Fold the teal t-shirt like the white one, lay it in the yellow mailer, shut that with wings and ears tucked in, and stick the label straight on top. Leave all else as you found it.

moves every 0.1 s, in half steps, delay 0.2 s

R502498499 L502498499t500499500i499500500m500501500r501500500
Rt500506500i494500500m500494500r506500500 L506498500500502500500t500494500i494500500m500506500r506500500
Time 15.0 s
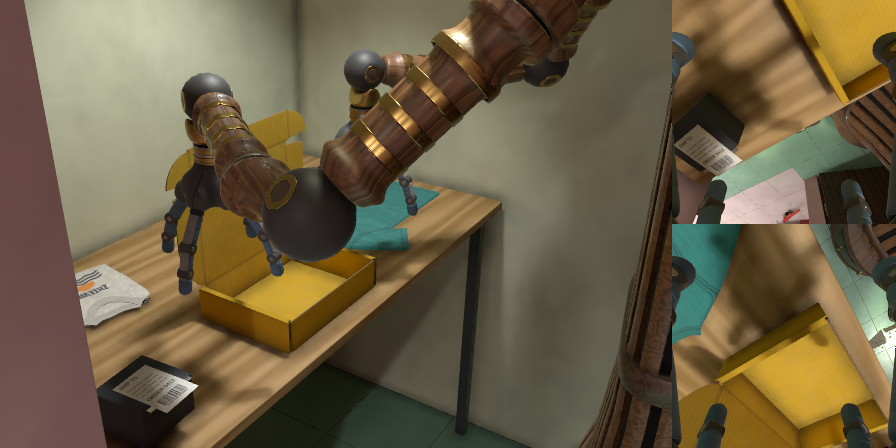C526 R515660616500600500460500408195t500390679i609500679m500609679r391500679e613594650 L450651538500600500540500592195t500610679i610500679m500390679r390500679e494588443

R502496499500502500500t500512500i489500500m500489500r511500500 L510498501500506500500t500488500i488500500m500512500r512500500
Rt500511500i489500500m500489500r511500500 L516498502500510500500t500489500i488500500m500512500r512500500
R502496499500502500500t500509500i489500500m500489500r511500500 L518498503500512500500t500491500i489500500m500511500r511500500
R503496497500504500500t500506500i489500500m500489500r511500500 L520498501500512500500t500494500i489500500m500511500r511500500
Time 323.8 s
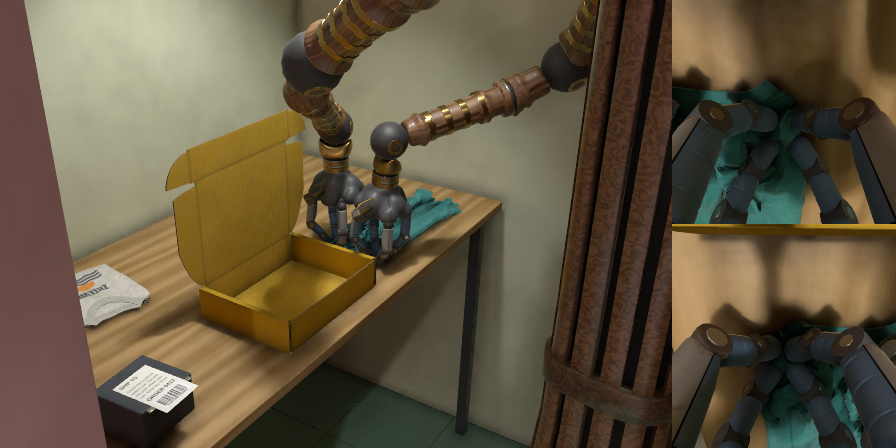C526 R524701631493600505481494598012t500483675i514499674m500515674r486500673e625596647 L501701651502600499402501481025t500523678i522500678m501479677r478500677e492573564

R501500498t500510495i485501491m500485491r515500491 L501502496t500483490i477500486m500523486r523500486
R501502498t500509495i487501492m500487492r513500492 Lt500490494i484500491m500516491r516499491
Rt500508496i488501493m500488493r512500493 L501500496t500492496i486500492m500513492r513499493
Rt500507497i489501494m500489494r511500494 L501502496t500493496i487500493m500512493r512499493
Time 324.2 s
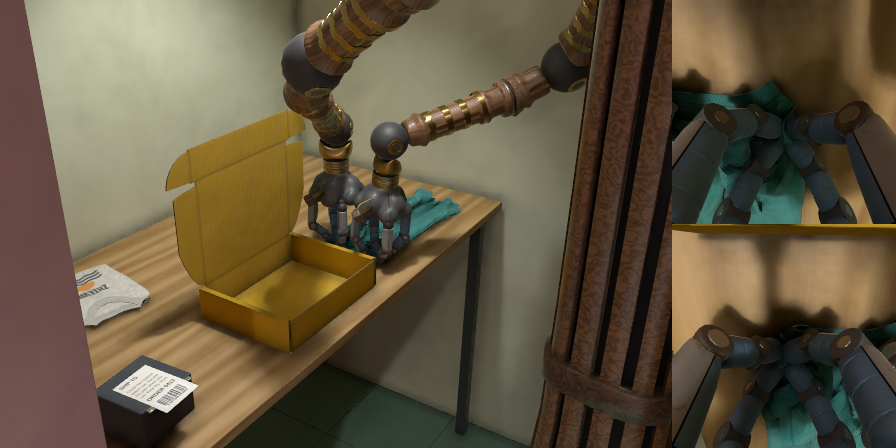C526 R524701631493600505481494598009t500485674i513499673m500513673r487500673e625596647 L501701651502600499402501481009t500515674i514500674m500487674r486501673e492574564

Rt500506497i491501495m500491495r509500495 L501502496t500493497i488500494m500511494r511499494
Rt500505498i492501496m500492496r508500496 L501504496t500495497i490500495m500510495r510499495
R501504498t500503498i494500497m500494497r506500497 Lt500495498i491500495m500508496r508499496
Rt500502500i496500499m500496499r504500499 Lt500497498i493500496m500506497r506499497
Rt500501500i498500500m500498500r502500500 Lt500498499i495500498m500504498r505499498
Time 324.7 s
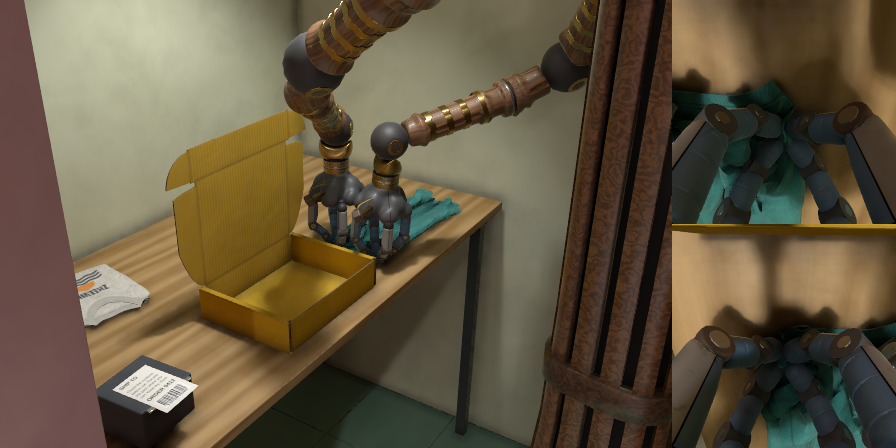C526 R524701631493600505481494598009t500485675i513500674m500514674r487500674e625596647 L501701651502600499402501481009t500515675i515500675m500486674r486501674e492574564

Rt500506497i491501495m500491495r509500495 Lt500492496i487500493m500512493r512499493
R501504498t500512493i482501489m500482489r517500489 Lt500485491i477500485m500522486r522499486
Rt500517489i475501483m500475483r524500483 Lt500483489i474500482m500525483r525499483
R501502498t500518489i474501482m500474482r526500482 Lt500482488i473500481m500526482r526499482
Rt500518488i474501481m500474481
hold
R499504498m500473481r526500481
hold
R501502498
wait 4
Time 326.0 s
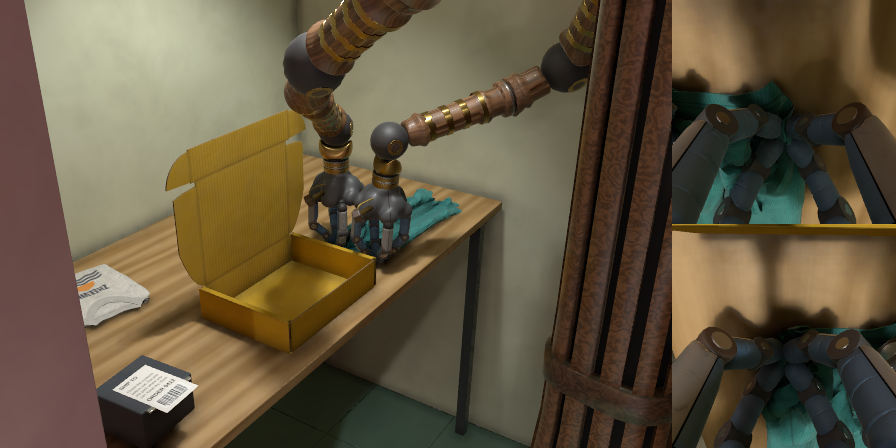C526 R524701631493600505481494598008t500486675i512500674m500513674r488500674e625596647 L501702651502600499402502481008t500514675i514500674m500487674r486501674e492574564

hold
R501498498501500502500 L500496494501500502500
R501492496 L500490492
R501484496501500502500 L500486494501500502500
R502480499503500503500 L500480494501500502500
R502478499503500505500 L500476494501500502500
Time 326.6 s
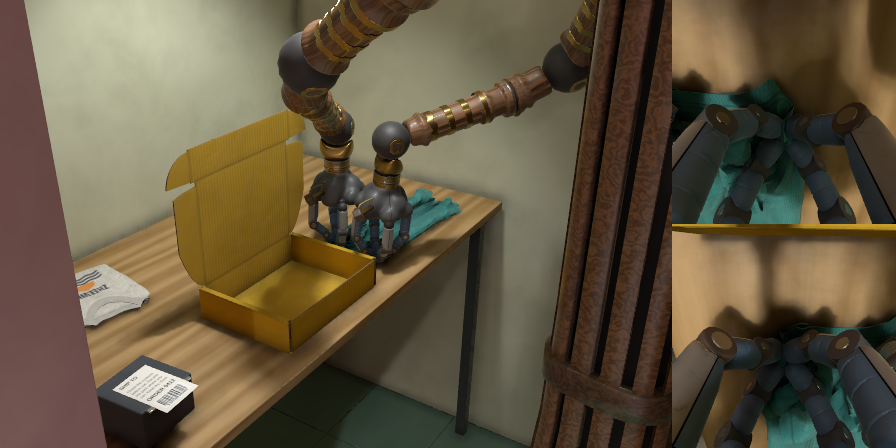C526 R524700631492600505481493598008t500486675i512500674m500513674r488500674e626597647 L501701650501600500402501481008t500514675i514500674m500487674r486501674e490573563

R501476496503500505500 L500474494503500503500
R503476497503502503500 L500476492503500503500
R504476495503500503500 L499476489501500504500
R502476494503500505500 L499474489501500504500
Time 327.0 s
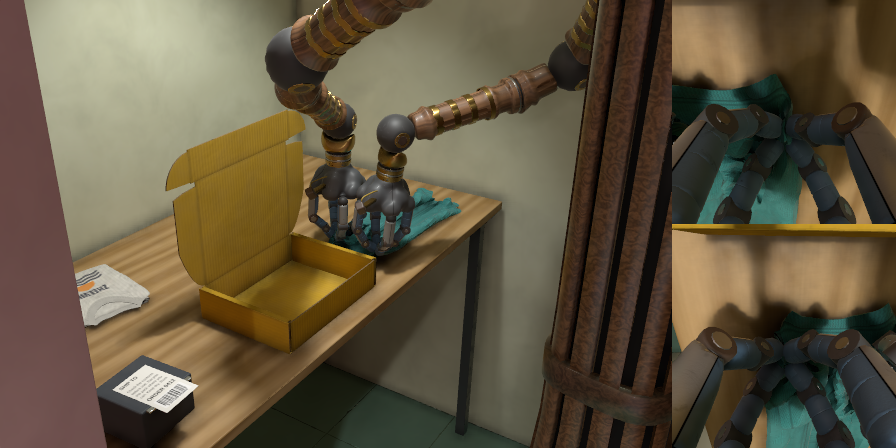C526 R524696631489599507482491598007t500486675i512499674m500513674r488500674e629596647 L501696650498600502402499481008t500514675i514500674m500487674r486501674e485571561

R502474494503500505500e508492508 L498472491503500503500
R502474494503500505500e504492509 L499472489503500503500
R500474492503500505500 L499474487503500505500
R499474489503500505500 L497474487e484482498
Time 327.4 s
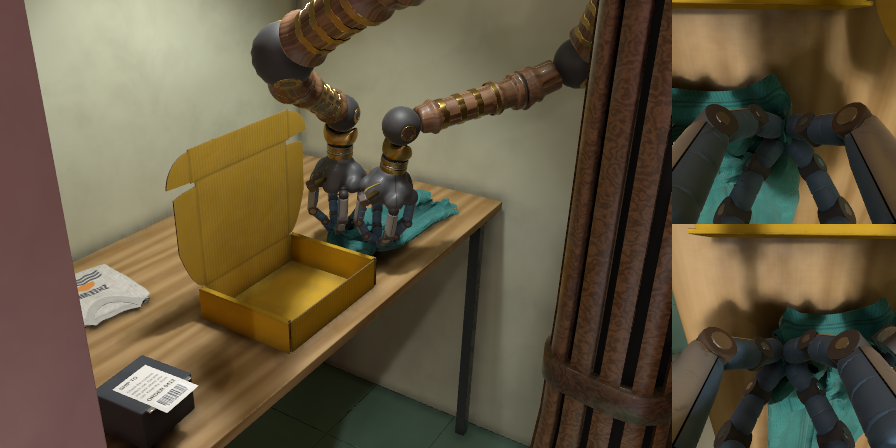C526 R524690631485598510482488598007t500486675i512499674m500513674r488500674e632595648 L500690648495600503402496481008t500514675i514500674m500487674r486501674e480568558

R497474487505500504500 L497472489501500502500
R497476487505500504500 L497474489501500502500
R497478487503500505500 L499476487503500505500
R497478489503500505500 L499476487
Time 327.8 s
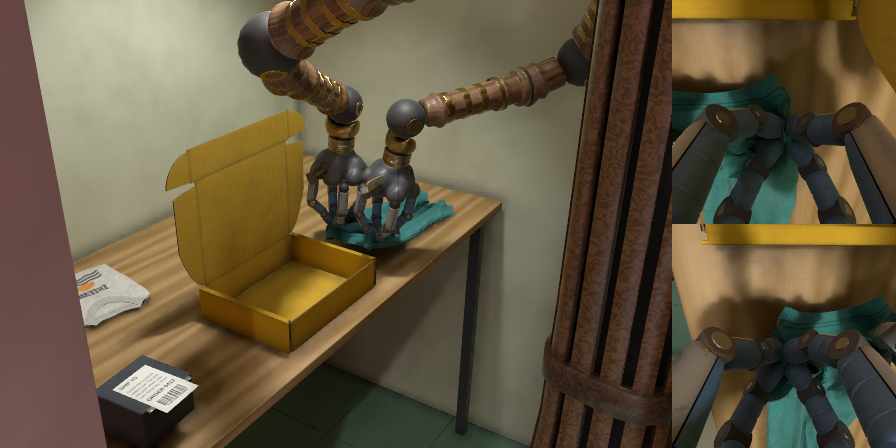C526 R524685629482598512482484597007t500486675i512499674m500513674r488500674e634594649 L500685646492600505402493481008t500514675i514500674m500487674r486501674e475564556

R497478487503500503500 L497478487501500502500
R498480485503500503500 L497482487501500502500
R495482486 L499482489501500502500
R497486489501502502500 L498484491501500502500
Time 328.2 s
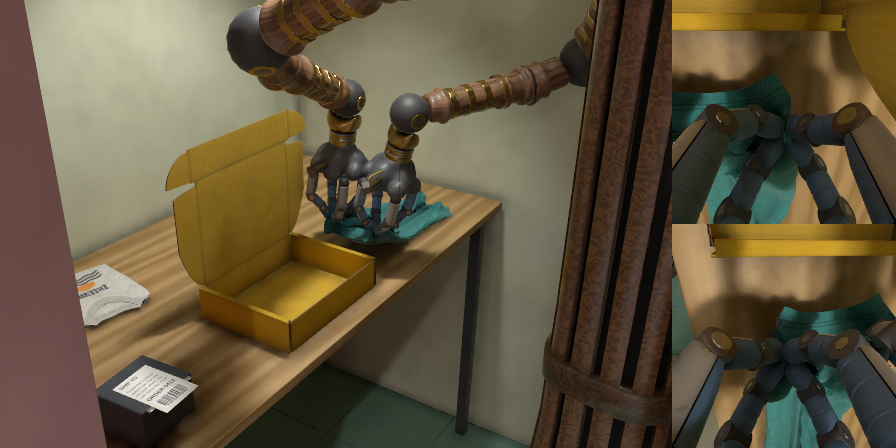C526 R523680626479597515483482597007t500486675i512499674m500513674r488500674e636594649 L499680644489599507402491481008t500514675i514500674m500487674r486501674e470561553

R497488489501500502500 L498486491
R498492491501500502500
hold
hold
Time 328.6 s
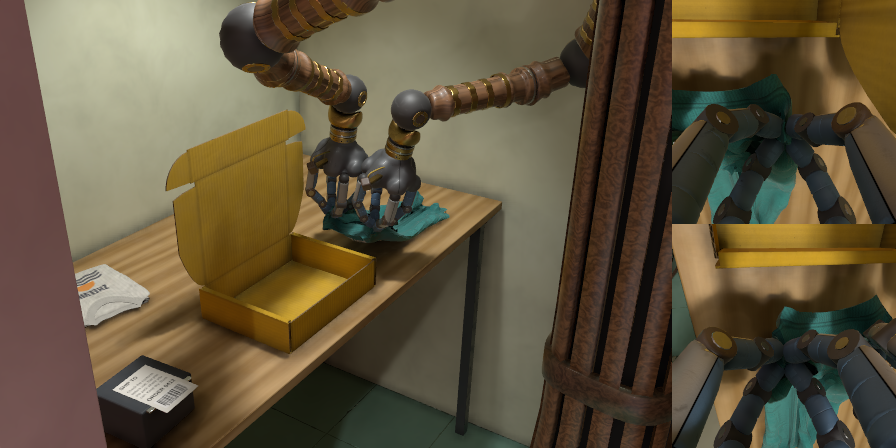C526 R522677625477596515484481597007t500486675i512499674m500513674r488500674e636595648 L499677643488599507402490481008t500514675i514500674m500487674r486501674e468560552

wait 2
L499496496
R498494491 L496492491
R494490486e484500504 L492490485
R491486481 L491488481e486490492
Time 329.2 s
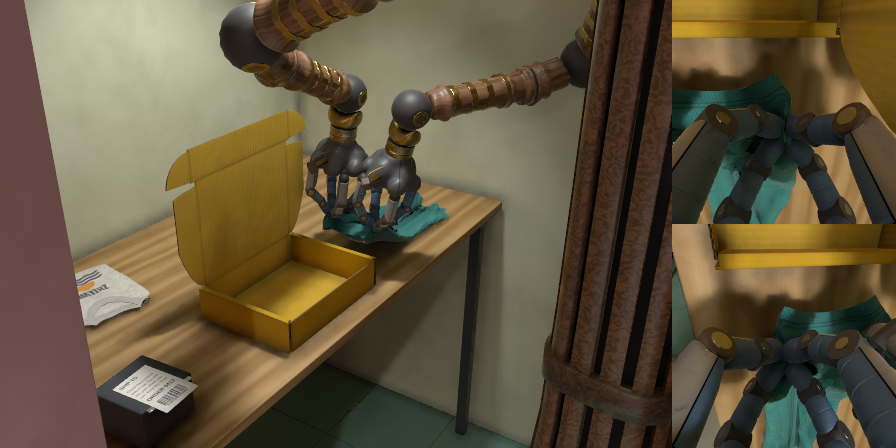C526 R522677625477596516484481597007t500486675i512499674m500513674r488500674e636595648 L499677643488599507402490481008t500514675i514500674m500487674r486501674e468560552

R489486480 L489486478
R487484478 L487484478502500501500
R486484475 L486484475
R487484473 L484482475
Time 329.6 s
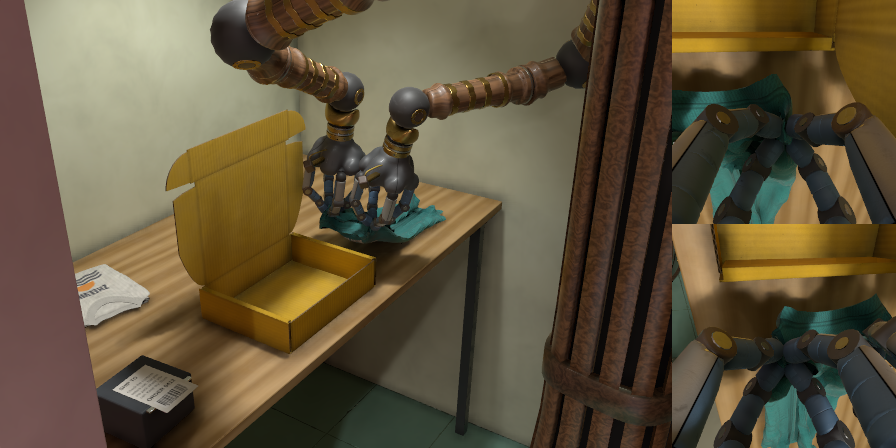C526 R520675622477596516484481597007t500486675i512499674m500513674r488500674e633595648 L497675639488599508402490481008t500514675i514500674m500487674r486501674e465558550

R485484473 L485482473
R485484473 L483484470
R484484469 L483484470
R484482469e471504494 L483482470
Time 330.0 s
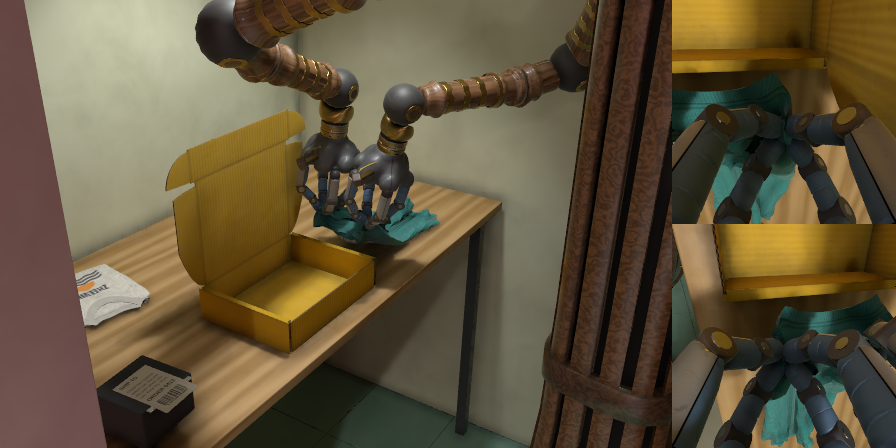C526 R517671616477596516484480597007t500486675i512499674m500513674r488500674e628597646 L493671634488599508402490481008t500514675i514500674m500487674r486501674e459556543

R482482468e469502493 L481482470499500502500e481484480
R481484470502500501500 L481484470e481484478
R482486468 L482486468e482488474
R480488466 L480486466e481490472
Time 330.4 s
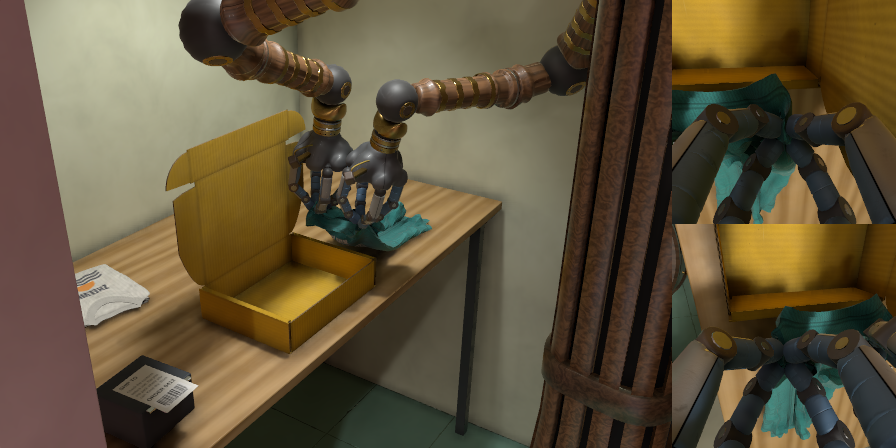C526 R513668610477596516484480597007t500486675i512499674m500513674r488500674e622598644 L489668628487599508402489481008t500514675i514500674m500487674r486501674e454552537

R480488466 L480486466e481488472
R480486466 L480488468
R480486468501498502500 L480488468
R480488468 L480488466500500500500
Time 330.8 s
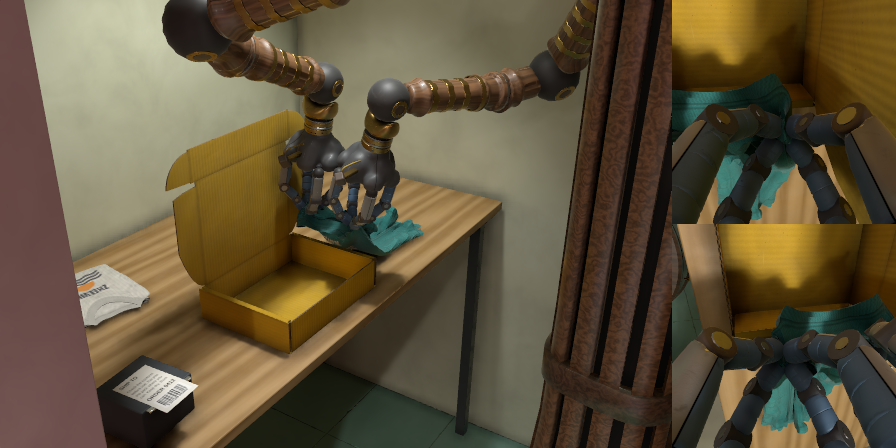C526 R508665603477596516484480597007t500486675i512499674m500513674r488500674e615600641 L484665621487599508402489481008t500514675i514500674m500487674r486501674e449550530

R482488466 L482488468
R482488468e467502485 L482488468
R482490468e466500487 L482488468
R482490468e469502485 L482490468
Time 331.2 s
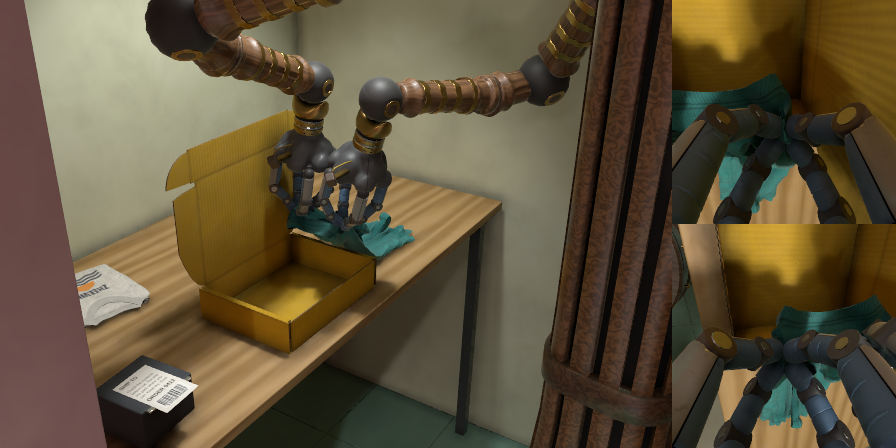C526 R504663597476596516483479596007t500486675i512499674m500513674r488500674e610602638 L480663615487599509402489481008t500514675i514500674m500487674r486501674e446548525

R484492469e469502485 L481492470
R483492470 L483492470
R485492473 L483492470
R487492473 L487492473
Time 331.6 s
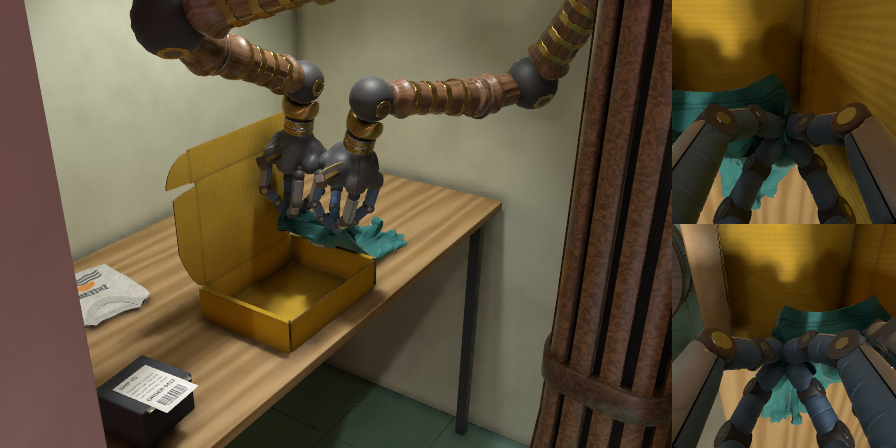C526 R500661590476596517483479596007t500486675i512499674m500513674r488500674e604602635 L475661608487599509402489481008t500514675i514500674m500487674r486501674e443546518

R486494475 L488494476e491488479
R487494478 L487494478e493490481
R489496480 L487494478501500502500e493492479
R491496481 L491496481e494492484
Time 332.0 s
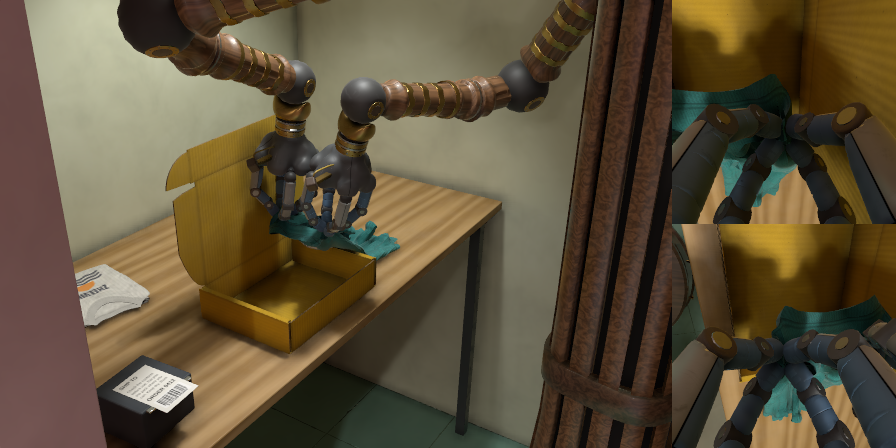C526 R496660584476596516483479596007t500486675i512499674m500513674r488500674e598603631 L472660602487599509402489481008t500514675i514500674m500487674r486501674e441544512

R492496483 L492496483e495494486
R496496491
hold
hold
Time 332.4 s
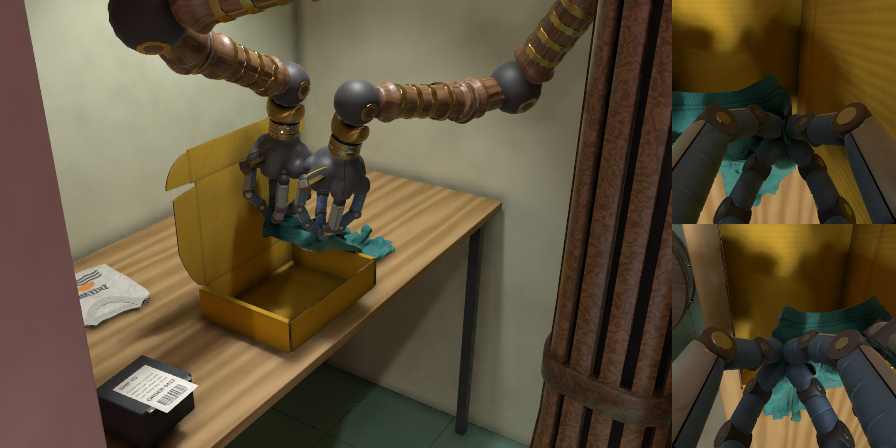C526 R493660580476596517483479596007t500486675i512499674m500513674r488500674e594603629 L469659598487599509403489481008t500514675i514500674m500487674r486501674e439542507

L504498501
hold
hold
hold
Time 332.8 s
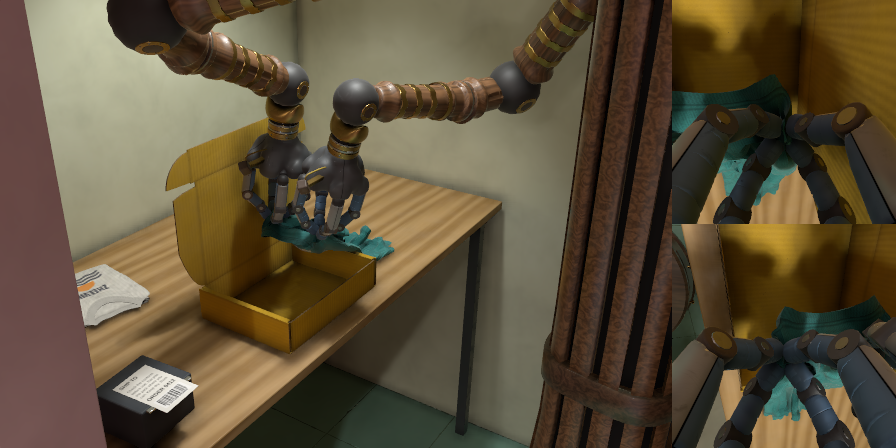C526 R493659580476596516483479596007t500486675i512499674m500513674r488500674e594603629 L469659598487599509403489481008t500514675i514500674m500487674r486501674e439542507

R504500501 L504500501
L506500502
R504498501 L506498502
hold
hold
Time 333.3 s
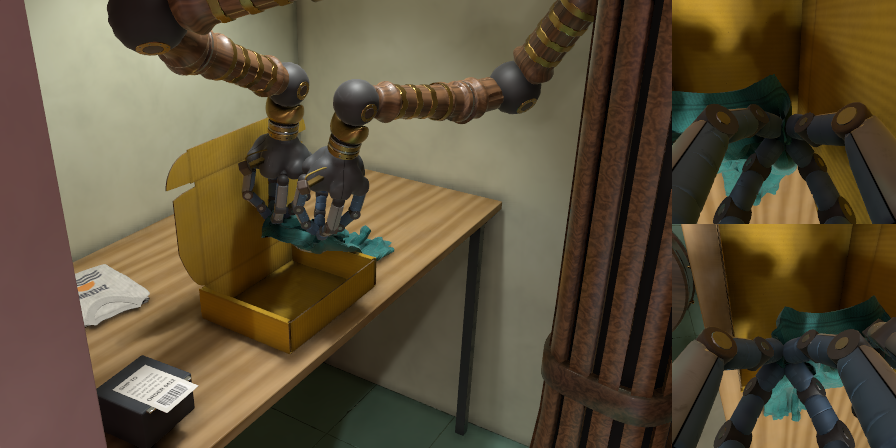C526 R493660580476596516483479596007t500486675i512499674m500513674r488500674e594603629 L469660598487599509403489481008t500514675i514500674m500487674r486501674e439542507

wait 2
L502498499
R500498494 L500498494
R497496489 L495496488
R494496486 L492496485
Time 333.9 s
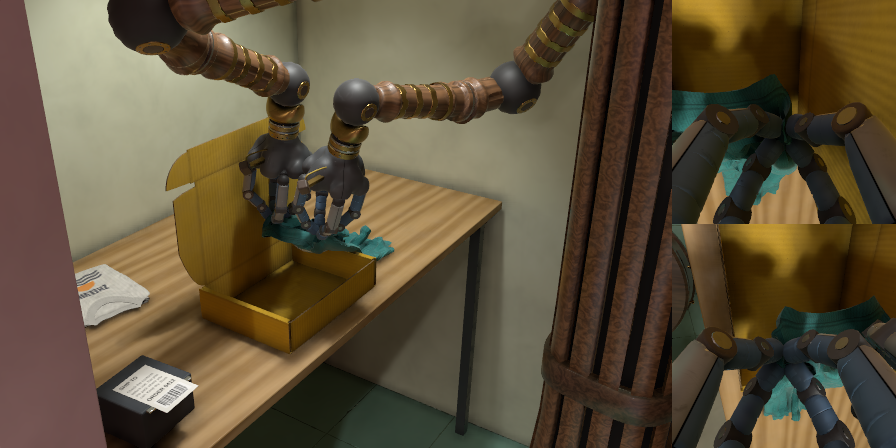C526 R493659580476596516483479596007t500486675i512499674m500513674r488500674e594603629 L469659598487599509403489481008t500514675i514500674m500487674r486501674e439542507

R492496483 L492496483
R491496481e479494494 L491494481
R491496481e477494494 L489494480
R489494478e478496490 L489494480
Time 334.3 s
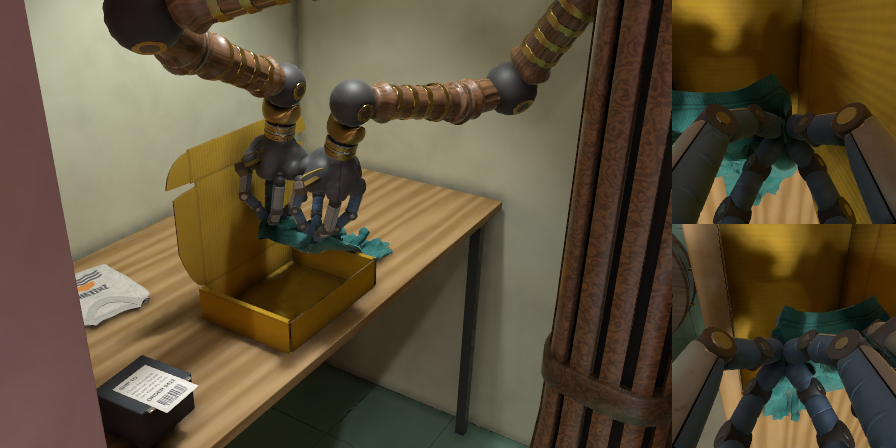C526 R491659577476596516483479596007t500486675i512499674m500513674r488500674e591603627 L467659595487599509402489481008t500514675i514500674m500487674r486501674e439541504

R487494478e477496487 L487496478
R487494478e475494487 L486494475
R488496476e475494487 L487494473
R487494473499500502500e475494487 L487494473
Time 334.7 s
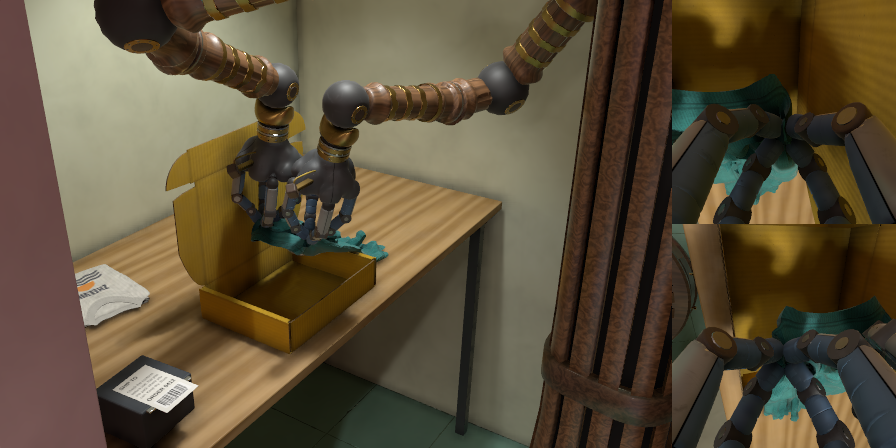C526 R488658572476596517484479596007t500486675i512499674m500513674r488500674e586602624 L464658591487599509403489481008t500514675i514500674m500487674r486501674e437539499

R487494473 L487496473
R487496473 L485496473
R485496473 L484494475498500499500
R485496473 L485494473
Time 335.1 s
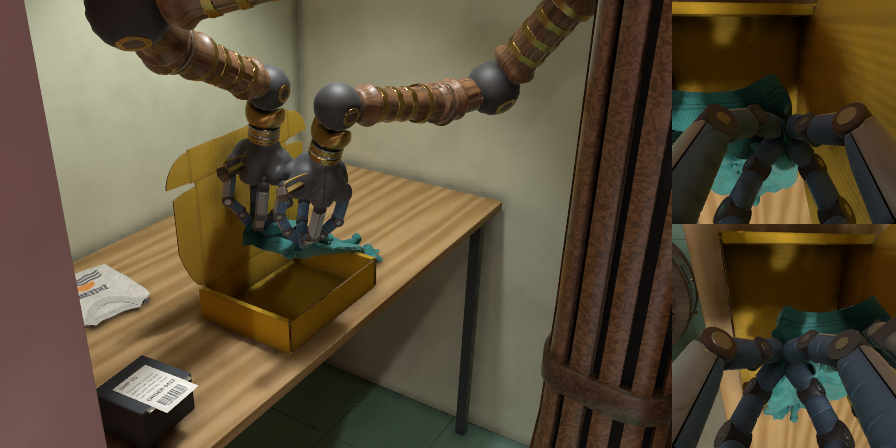C526 R484657566476596517484479596007t500486675i512499674m500513674r488500674e580600620 L459657584487599509403489481008t500514675i514500674m500487674r486501674e436537492

R485494473 L485496473
R485494471e471488486 L485496473
R485496473e469488485 L485496473
R484496475e471490484 L487496473
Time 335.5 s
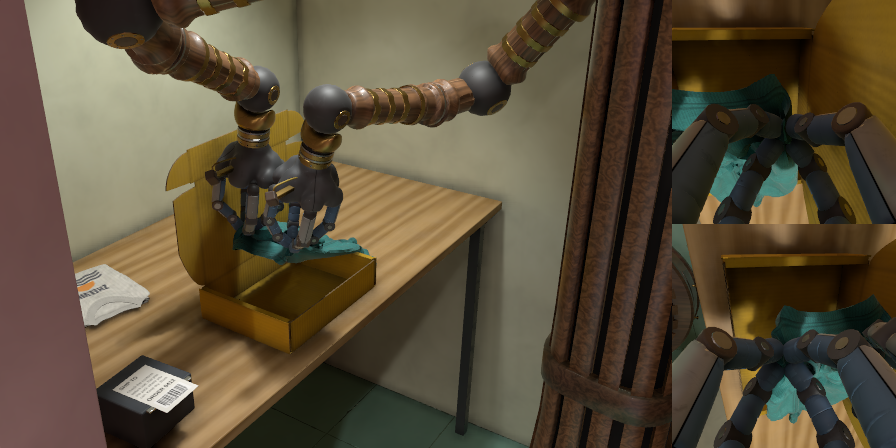C526 R479657560476596517484479596007t500486675i512499674m500513674r488500674e574599616 L455657578487599509402489481008t500514675i514500674m500487674r486501674e436535486

R486496475e474490482 L487496473
R487494473 L485494473
R488496474 L486496475500500500500
R488496476 L486496475
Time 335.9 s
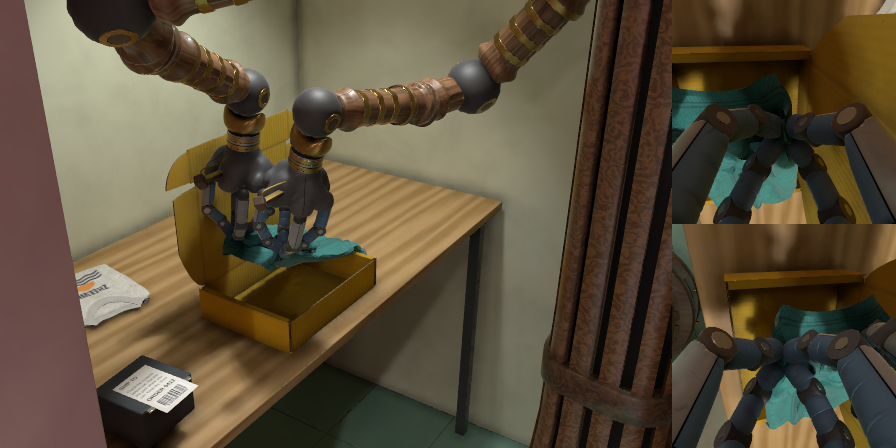C526 R475656554476596517484479596007t500486675i512499674m500513674r488500674e568597613 L451656572487599509402489481008t500514675i514500674m500487674r486501674e435532480

R487496478 L487496478
R487498478 L489498478
R489496480 L489498478
R490496483 L491496481
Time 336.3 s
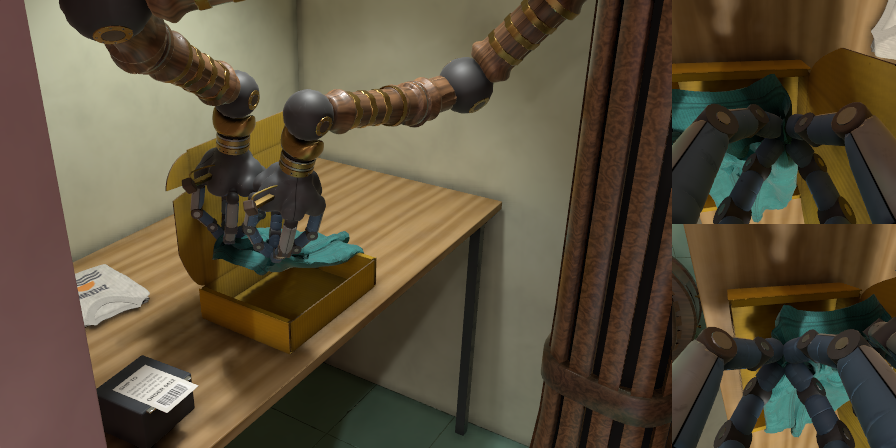C526 R472656550476596517484479596007t500486675i512499674m500513674r488500674e565596610 L448656568487599509402489481008t500514675i514500674m500487674r486501674e436531476

R493498481e480488488 L490496483e499488489
R494498484e482488491 L492496485
R495496488 L495496488
R498496493 L500498494
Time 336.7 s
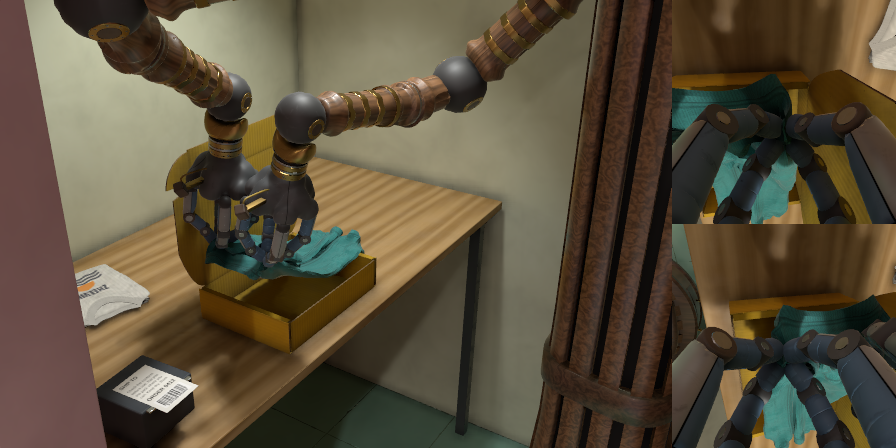C526 R470656545476596517484479596007t500486675i512499674m500513674r488500674e561594606 L445656563487599509402489481008t500514675i514500674m500487674r486501674e436529472

R501498498
hold
hold
hold
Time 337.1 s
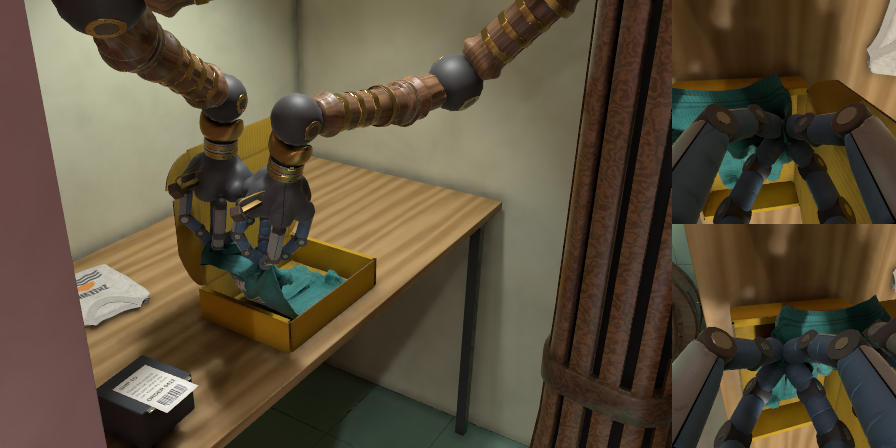C526 R468656544476596516484479596007t500486675i512499674m500513674r488500674e560593605 L444656562487599509402489481008t500514675i514500674m500487674r486501674e436528471

hold
hold
hold
hold
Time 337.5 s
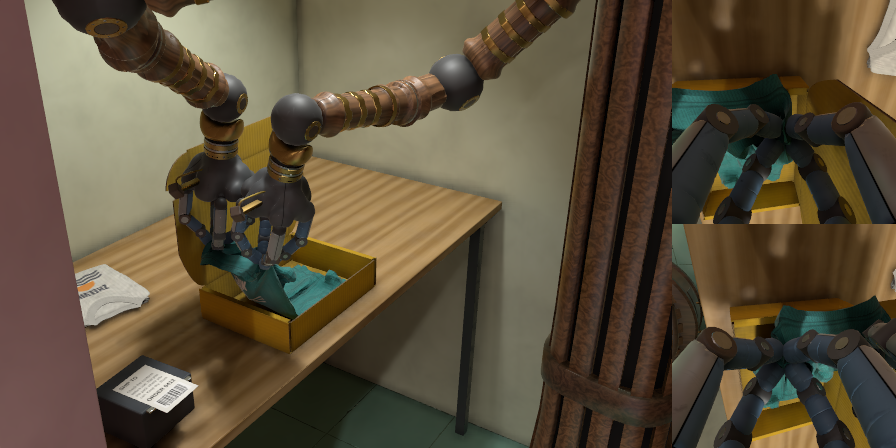C526 R468656544476596516484479596007t500486675i512499674m500513674r488500674e560593605 L444656562487599509402489481008t500514675i514500674m500487674r486501674e436528471

hold
hold
hold
hold
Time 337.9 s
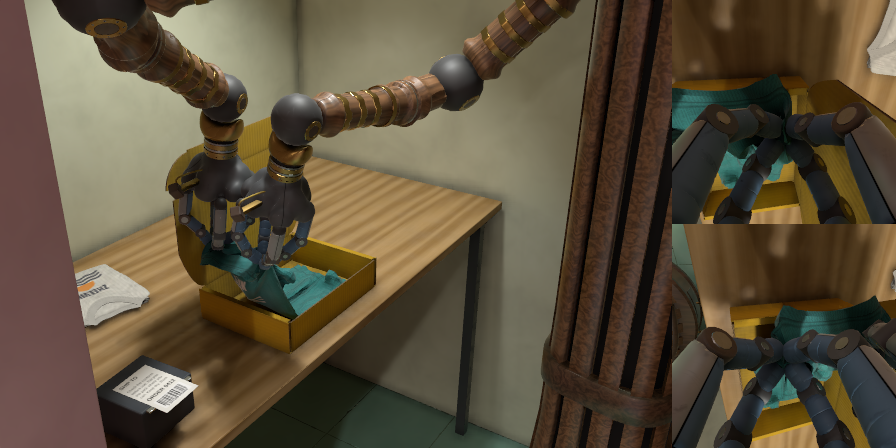C526 R468656544476596516484479596007t500486675i512499674m500513674r488500674e560593605 L444656562487599509402489481008t500514675i514500674m500487674r486501674e436528471

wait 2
R507500504498500501500 L505502504
R510504509 L508504508498500501500
R511508513497500503500 L511506511495498503500
R511508513495498503500 L513508514495498505500
R512510516495498503500 L513508514495500505500
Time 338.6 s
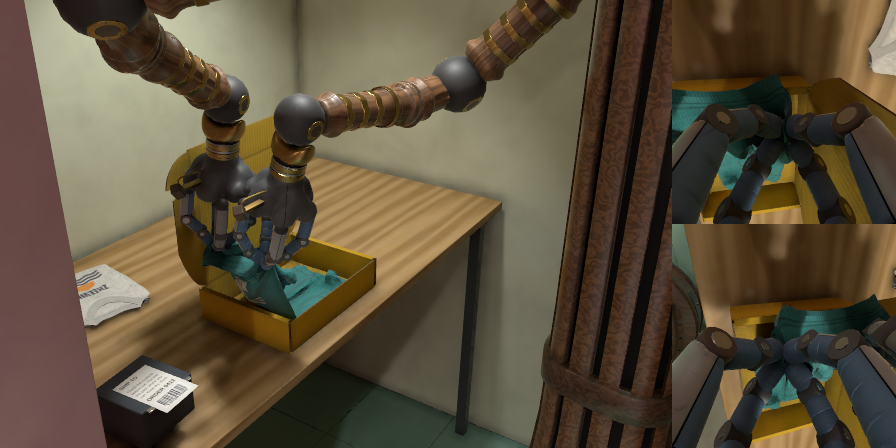C526 R469657545474596515484481597007t500486675i512499674m500513674r488500674e563595607 L445657563486599507403488481008t500514675i514500674m500487674r486501674e435530474

R512508516495498505500 L512508516495500505500
R514508516495498505500 L514508516495498505500
R516510517495498505500 L516508517495498505500
R516510519495498505500e527510522 L516508519495498505500
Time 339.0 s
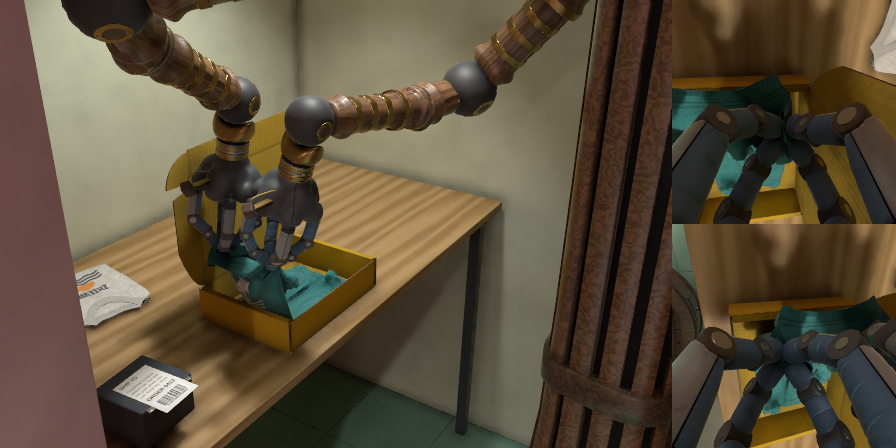C526 R471659548472595511483484597007t500486675i512499674m500513674r488500674e568598610 L447659566483599503403484481008t500514675i514500674m500487674r486501674e435531479

R516508519495498505500 L517508519494500507500
R517506521495498505500 L517508521492500506500
R517508521493498504500 L517506521493498504500
R516506523493496504500 L519506522494498507500
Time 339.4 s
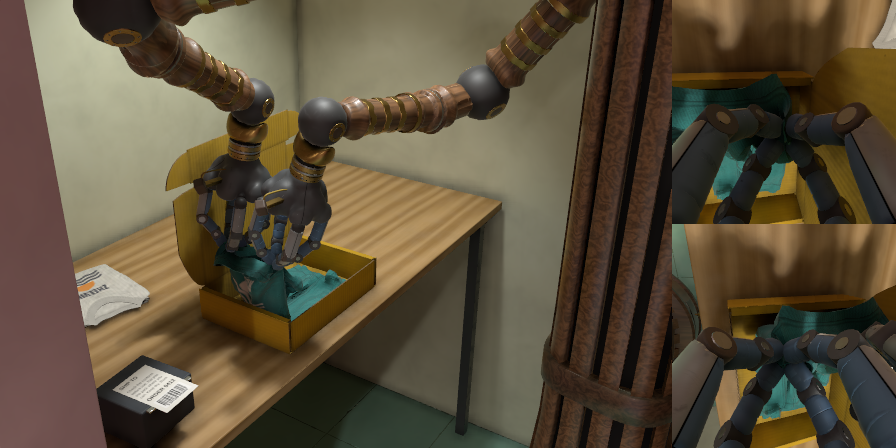C526 R474661553468595506482488598007t500486675i512499674m500513674r488500674e577602615 L450661571479598498404479481008t500514675i514500674m500487674r486501674e436535490

R516506523493496504500 L518504524494498507500
R518504524492498506500 L518504524492498506500
R518504524492498506500e543510518 L518504526492498506500
R520504524495498505500e538506519 L518504526492498506500
